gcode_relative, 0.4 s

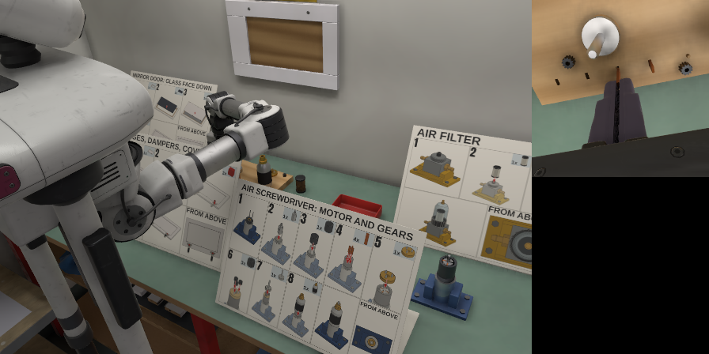R 749 261 882, 0 0 -100, 8 -100 0, 2. Base. Camera -69 -676 1638, 61 58 -55, 65 -76 -9

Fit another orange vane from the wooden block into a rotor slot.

G91 G1 X-4.5 Y-51.0 Z69.8 A0.1 B0.1 C10.0 S0.0
